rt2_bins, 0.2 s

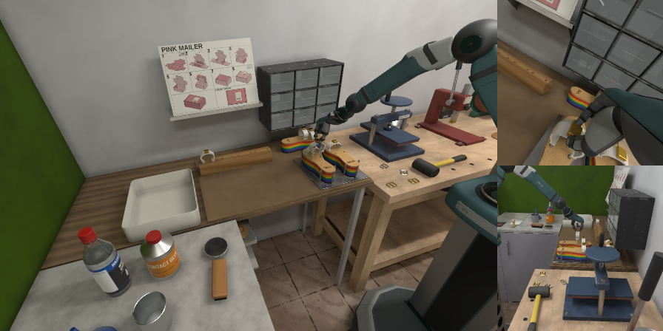R 321 -565 1078, 29 0 -96, 3 -100 1, 9, tips 15 30 124, 15 63 125, 6 44 65. Base. Camera 853 300 1581, -19 -82 -54, -96 26 -6

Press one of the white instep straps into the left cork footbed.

0 128 129 114 128 128 128 255 128 128 128 128 128 128 128 128 128 128 128 128
